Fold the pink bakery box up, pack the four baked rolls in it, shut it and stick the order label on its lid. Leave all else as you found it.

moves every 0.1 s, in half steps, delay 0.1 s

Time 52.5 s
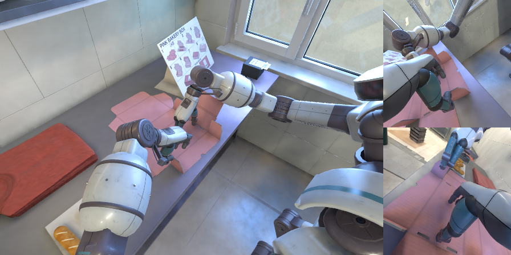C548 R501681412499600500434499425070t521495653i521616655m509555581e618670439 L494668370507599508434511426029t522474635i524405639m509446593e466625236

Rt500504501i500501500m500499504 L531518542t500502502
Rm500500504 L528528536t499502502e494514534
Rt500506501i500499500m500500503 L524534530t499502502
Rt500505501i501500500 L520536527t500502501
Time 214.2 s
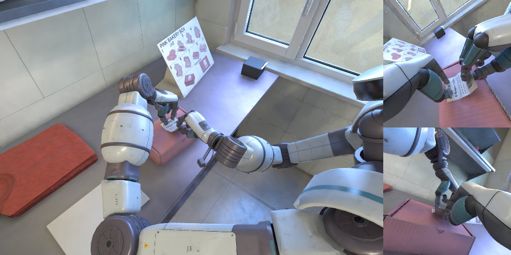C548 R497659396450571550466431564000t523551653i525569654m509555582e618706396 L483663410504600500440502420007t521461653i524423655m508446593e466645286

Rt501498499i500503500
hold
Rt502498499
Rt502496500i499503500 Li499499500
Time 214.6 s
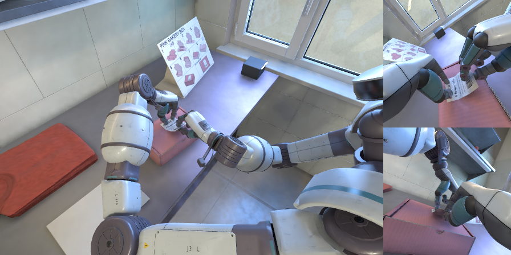C548 R497659396450571550466431564000t523550652i525570654m509555582e618705396 L483663410504600500440502420007t521462653i524423655m508446593e466645286

Rt502493501i499503500 Lt502502501
Rt501490502i499503500
Rt501489502i500503500
Rt500490501
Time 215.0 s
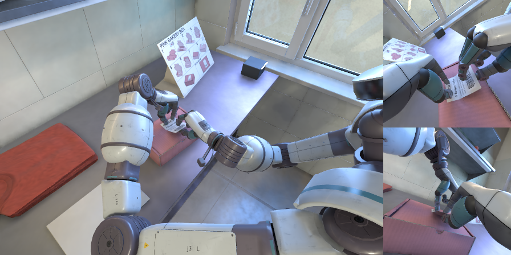C548 R497659396450571550466431564001t524543652i524574654m509555582e618705396 L483663410504600500440502420007t521462653i523423655m508446593e466645286

Rt501494501i500502500 Lt502501501
Rt501500500
Rt502505500
hold
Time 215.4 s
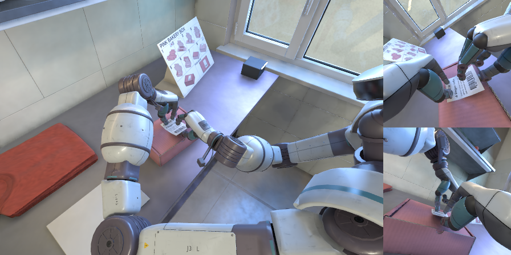C548 R497659396450570550466431564010t523536654i524576654m509555582e618705396 L483663410504600500440502420007t521462653i523423655m508446593e466645286

Rt501505500
R498502502496496496500t497499500i499501501m500499507
R496500504489482491500e505490522
R496496506481468483500t497497500
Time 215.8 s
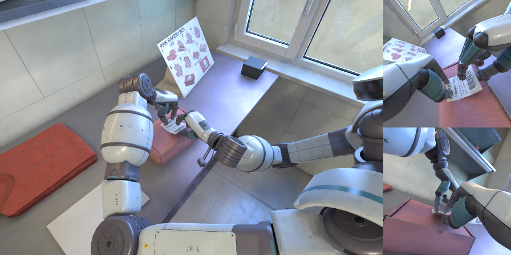C548 R497659396450571549465432564004t524541654i524577654m509555583e618705396 L483663410504600500440502420007t521461653i523422655m508446593e466645286

R497494508470460474500t498498500m500500503e495474542
R496494506466458464500m500500503e477466544
R496494500465458462500t498499499e466444568
R496496494467460460500m500500503e467418600 Lt501502500
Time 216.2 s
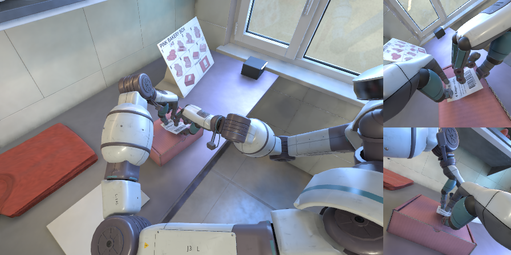C548 R496659396455587522438452562007t521539654i523577655m509554590e616700404 L483663410504600500440502420007t522461654i523422655m508446593e466644286

R499496492467464458500t500498500e469400612
R504498494469470458500t501499500e465414580 Lt499503500
R507502489471474458500e463432553 Lt498503500
R509504481473476462500t501501500e469436544
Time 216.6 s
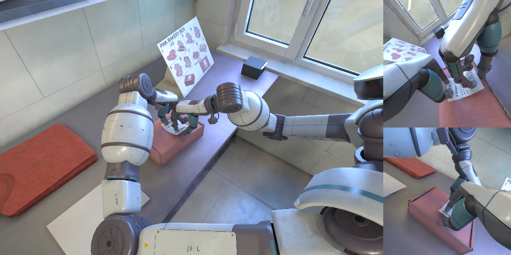C548 R497659393481598493414487550008t520537653i523577655m509554593e610683423 L483663410504600500440502420007t523461653i523422655m508446593e466645286

R513502479480480467500e479440544 Lt498502501
R515504481484486475500e488454533 Lt498501501i500502500m500500499
R509502489491492487500e495476518 Lt499496499i501506498m500500497
Lt500491498i502510497m500501496
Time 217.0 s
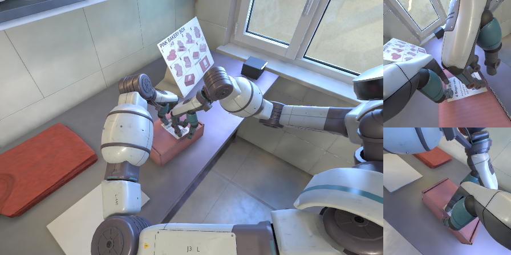C548 R501660388506597477408515537007t521538653i523577655m509554593e605672432 L483663410504600500440503420007t523461653i523422655m508446593e466645286

Lt499501500i500498500m500500499
Lt498502501i499494502m500500502
hold
R500502502i500501500 Lt497503501
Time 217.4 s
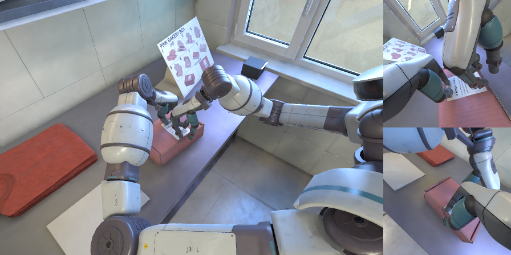C548 R502660387508597476408517536007t521538653i523577655m509554593e605670432 L483663410504600500440502420004t523460652i524425654m509446591e466645286

R508498505t501496501i500504500e513490515 L498512500496502502500
R523490513502498502500t500493501i499507500e530474536 L498510500489502509500
R544480523502496506500t500490500i499510500e551472547 L502502498489500509500t498503501i500499500
R564472530503494510500t500489500i498511500 L504494494492500505500t501500500
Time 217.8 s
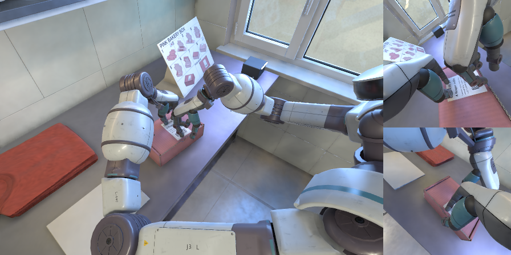C548 R504659388508597477408516535012t521535654i523581655m509554593e608668436 L483663410502600497439498421008t521462653i524422655m509446593e466643288

R574468531503494510500t500488500i498511500 L511492485
R576464531505494510500t500488500i499511500 L522494476
R576464531505492510500 L524506476
R576464531505492510500 L513520487
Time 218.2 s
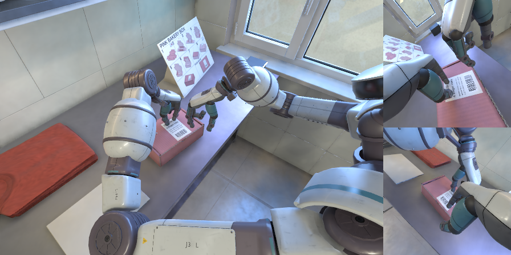C548 R518652395501598480405508532032t521521654i521595655m509554593e622666444 L486661407500600493439494421008t521462653i524422655m509446593e465642287

R566470530503494508500 L502520496500500500500
R550478523502496506500
R529488514502496502500 L500506498
L502494496
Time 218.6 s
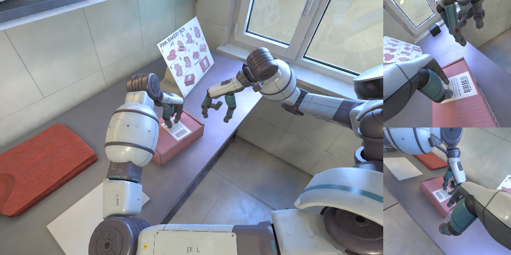C548 R532646400495598483404500528039t521517653i521599655m509554593e637665448 L488663405500600494439495421007t521462653i524423654m509446593e465643285

L511490487
L522492476
L523506478
L511520487
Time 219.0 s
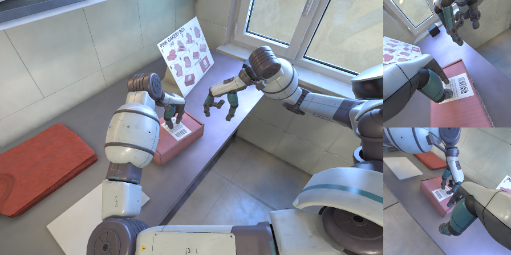C548 R533645401496599483404500527039t521517653i521599655m509554593e638664449 L490661403499600494439494421008t521462653i524422655m509446593e465643283

L502522496
L498512500
L500504498e496490498
L500492496e496488500
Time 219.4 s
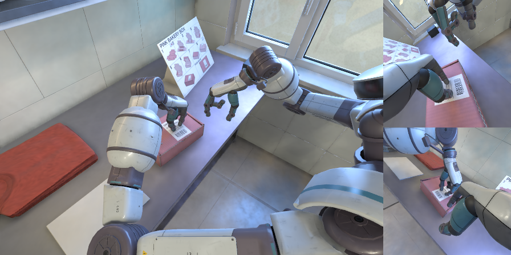C548 R534645401496599484404500527039t521517653i521599655m509554593e638664449 L492663401500600494439495421007t521462653i524423654m509446593e465644281

L509488489e498492494
L523492478
R502500500 L523508478
L511520487
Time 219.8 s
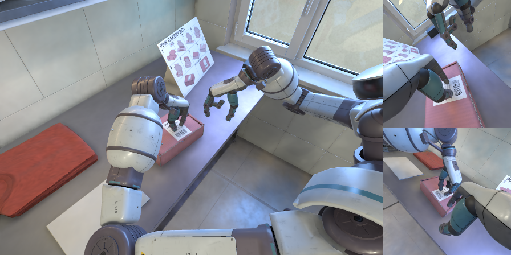C548 R534645401496599483404500527039t521517653i521599655m509554593e638664448 L494661399499600493439494421008t521462653i524422655m509446593e465643279

L502520496
L500512500
L500502500
L500492498
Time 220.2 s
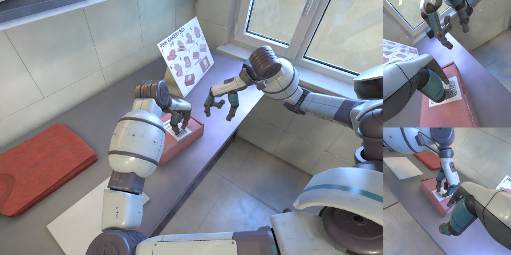C548 R534645401496599484404500527039t521517653i521599655m509554593e639664448 L495663397500600494439495421007t521462653i524423654m509446593e465644277

L507488489
L521492479
L523506478
L513520487
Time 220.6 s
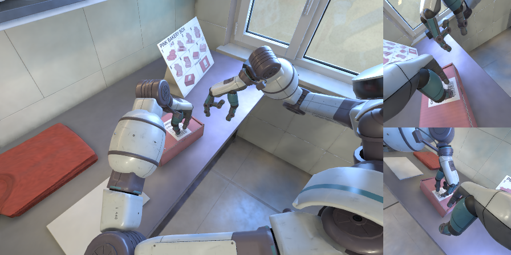C548 R534645401496599483404500527039t521517653i521599655m509554593e639664448 L497661395499600493439494421008t521462653i524422655m509446593e465643276

L502522498
hold
hold
L498508498i499497501
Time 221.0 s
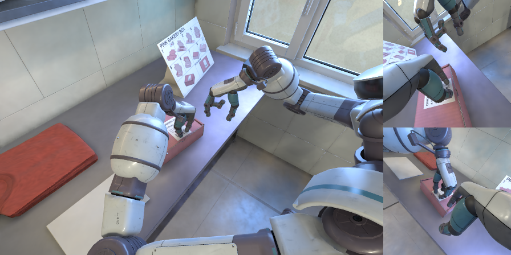C548 R534645401496599484404500527039t521517653i521599655m509554593e639664448 L499663394500600494439495421007t521462653i524424654m509446593e465644274

L498490498t500504500i499493501
L496468496t500507500i498488501
L483444489502498502500t500510500i498488500
L468436476506494504500t500511500i499490500
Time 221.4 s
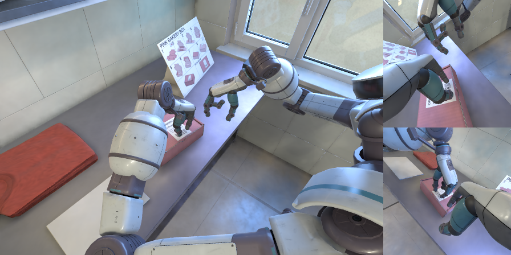C548 R534645401496599483404500527039t521517653i521599655m509554593e639664448 L498659393500600494439495421016t521467653i523415655m509446593e465643275

L443448458512490503500t500512500i499491499e492468434
L426466445516488503500
L416476439518486505500
L416478437518486505500i500499500
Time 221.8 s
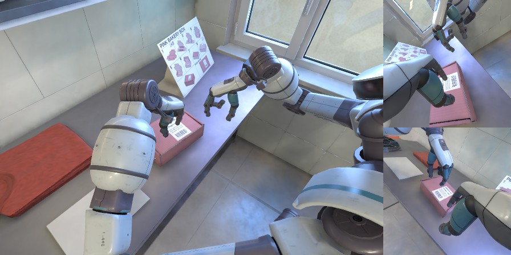C548 R534645401496599483404500527039t521517653i521599655m509554593e639664449 L486649384497600503446501416034t521479653i521405654m509446593e463637262

L418476439516486505500
L422478441516488505500
L435482452514490505500e517470421
L452488465510492503500
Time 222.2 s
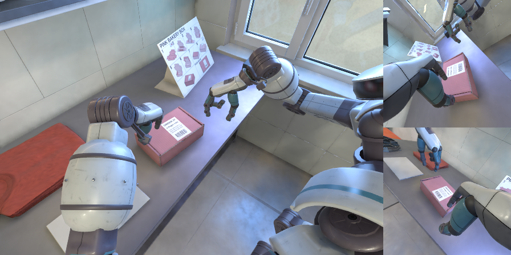C548 R534645401496599483404500527039t521517653i521599655m509554593e639664449 L468644372492598516454510412035t521480653i521404654m509446593e466633241

L475494482
hold
L500500502
hold
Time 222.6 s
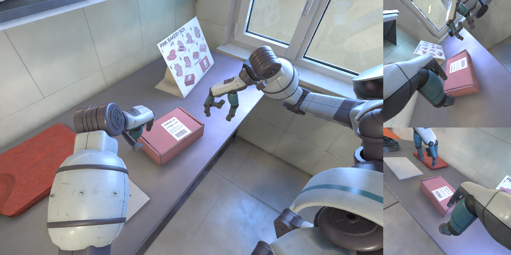C548 R534645401496599483404500527039t521517653i521599655m509554593e639664448 L464643369491598518456513411035t521480653i521404654m509446593e468629233

hold
hold
hold
hold
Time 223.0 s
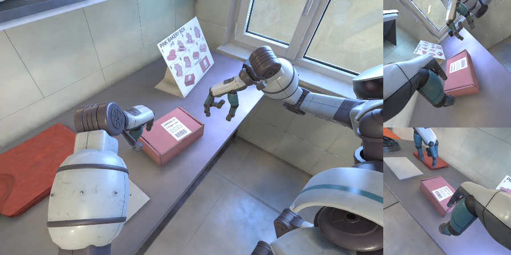C548 R534645401496599484404500527039t521517653i521599655m509554593e639664448 L464643369491598518456512411035t521480653i521404654m509446593e468629233

hold
hold
hold
hold
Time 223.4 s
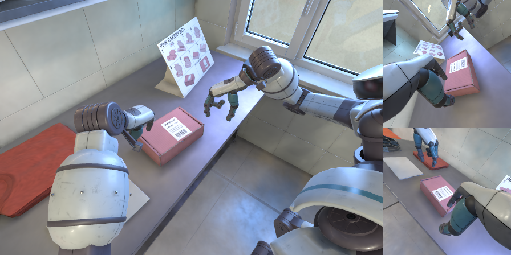C548 R534645401496599484404500527039t521517653i521599655m509554593e639664448 L464643369491598518456512411035t521480653i521404654m509446593e468629233

done
